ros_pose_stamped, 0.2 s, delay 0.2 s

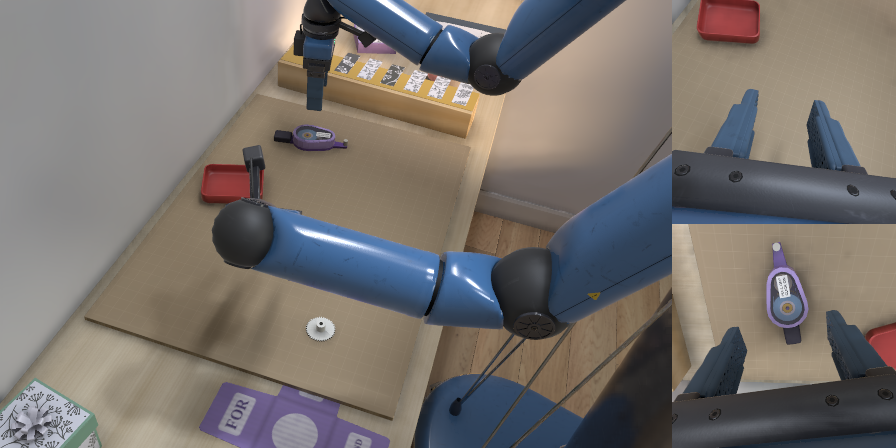R 537 -404 950, 0 0 -100, 3 100 0, 76. L 568 -21 969, -3 -77 -64, -100 4 0, 48. Base. Camera 478 656 1629, 0 -72 -69, -99 -7 7
right_pose: {position: {x: 0.5367, y: -0.4043, z: 0.9501}, orientation: {x: -0.015, y: -1.000, z: -0.002, w: 0.002}}
right_gripper: {position: 0.0760}
left_pose: {position: {x: 0.5682, y: -0.0209, z: 0.9692}, orientation: {x: 0.630, y: -0.652, z: 0.292, w: 0.306}}
left_gripper: {position: 0.0476}
base: {forward: 0.0000, left: 0.0000, turn_left: 0.000}

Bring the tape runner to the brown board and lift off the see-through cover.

right_pose: {position: {x: 0.5368, y: -0.4044, z: 0.9129}, orientation: {x: -0.015, y: -1.000, z: -0.002, w: 0.002}}
left_pose: {position: {x: 0.5679, y: -0.0209, z: 0.9321}, orientation: {x: 0.630, y: -0.652, z: 0.292, w: 0.306}}
base: {forward: 0.0001, left: -0.0002, turn_left: 0.000}
